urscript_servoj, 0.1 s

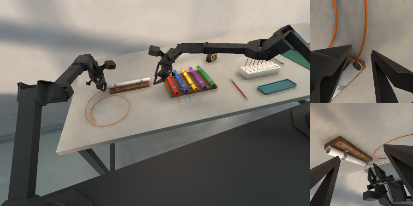R joints 41 54 44 21 48 -34, 544 29 92, 26 58 -77, -91 40 0, 66. L joints 15 57 41 1 72 -60, 658 306 38, 18 -6 -98, 95 26 16, 30. Camera -59 187 524, 70 -16 -70, -31 -95 -9
servoj([0.7216, 0.9422, 0.7614, 0.3744, 0.8301, -0.5994]) # right
rq_move(0) # right
servoj([0.2654, 0.9877, 0.7100, 0.0096, 1.2515, -1.0451]) # left
rq_move(139) # left

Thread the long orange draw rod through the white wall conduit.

servoj([0.2649, 0.9687, 0.7767, -0.0125, 1.2163, -0.9820]) # left
